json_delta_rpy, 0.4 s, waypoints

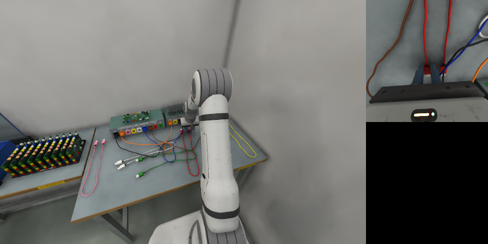R 624 -107 22, 18 -2 -98, 10 100 0, 17. Base. Camera 7 125 644, 74 -23 -64, -30 -96 0

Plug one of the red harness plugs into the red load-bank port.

{"arm": {"position": {"x": -7.5, "y": 1.4, "z": 67.7}, "grip": 0.00}, "base": {"forward": 0.2, "left": 0.0, "turn_left": 0.0}}
